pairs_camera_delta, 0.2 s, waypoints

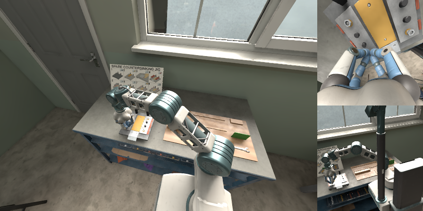R -212 128 776, 0 68 74, -1 74 -68, 6, tips 0 -13 158, 13 0 158, 0 13 158, -13 0 158. Base. Camera 728, 0 -67 -74

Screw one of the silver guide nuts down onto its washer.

position x=+0 y=+1 z=+2 rotation rx=+0.0 ry=-14.4 rz=-16.0 grip=-1 thumb thumb_x=+0 thumb_y=+0 thumb_z=-1 index index_x=-1 index_y=+0 index_z=-1 middle middle_x=+0 middle_y=+0 middle_z=+0 ring ring_x=+1 ring_y=+0 ring_z=-1 | base forward=+0 left=+0 turn_left=+0.0
